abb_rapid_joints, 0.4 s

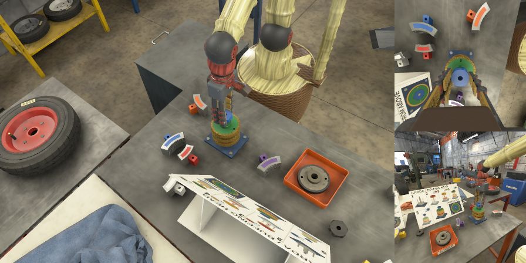R joints -9 -7 22 101 0 64 96, 489 74 155, 1 -1 -100, -100 -6 -1, 42. Torso joints 32. Camera 961 457 935, -38 -44 -81, -62 77 -12
MoveAbsJ [-9.3,-7.2,21.6,100.6,-0.5,64.5,96.4], vmax, fine, tool0;
g_MoveTo 42.3;
Set_torso [31.8];

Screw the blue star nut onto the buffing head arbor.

MoveAbsJ [-9.0,-7.6,21.9,101.1,0.2,63.8,146.7], vmax, fine, tool0;
g_MoveTo 34.0;
